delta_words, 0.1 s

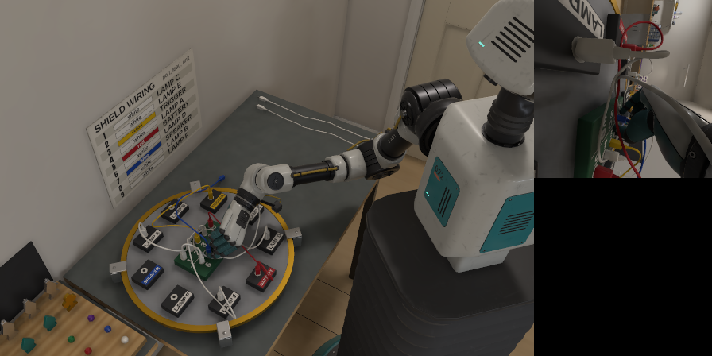R -144 1067 765, -78 61 -15, 15 -5 -99, 12, tips 15 28 124, 15 66 125, 7 44 70, -10 40 63, -22 40 57. Base. Camera 1142, 0 72 69, 100 0 0

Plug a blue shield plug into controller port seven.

R right 1 up 2 open 1t500501500i500502499m500500501r500500502l500500501 B500500500
